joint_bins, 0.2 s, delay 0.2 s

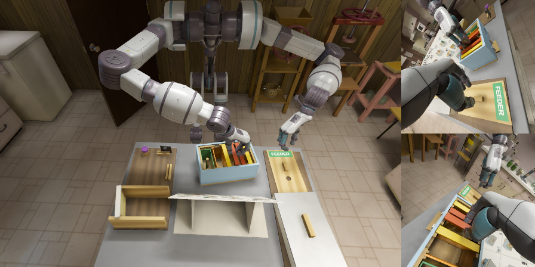R joints 112 26 -109 102 104 -43 -31, 606 97 151, 3 -8 -100, -12 99 -9, 15, tips 21 37 155, 30 72 155, 6 73 154. L joints 25 72 -13 122 77 -55 -34, 567 364 151, 22 14 -97, -47 88 2, 31, tips 21 -32 153, 30 -84 155, 6 -84 154. Torso joints 502. Base. Camera 1238 -70 954, -68 0 -73, 1 100 0

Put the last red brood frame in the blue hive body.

127 128 128 127 128 128 128 0 128 128 128 128 128 128 128 128 128 128 128 128 128 128 128 128 66 128 128 128 128 128 128 128 128 128 128 128 128 128
